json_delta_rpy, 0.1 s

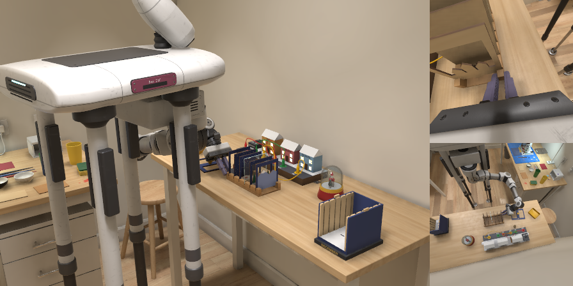R 581 179 30, -12 -70 -70, -99 16 0, 13. Base. Camera -664 -1158 787, 63 71 -33, 74 -67 -3

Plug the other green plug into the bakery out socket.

{"arm": {"position": {"x": 6.9, "y": -3.8, "z": 0.0}, "grip": 0.00}}
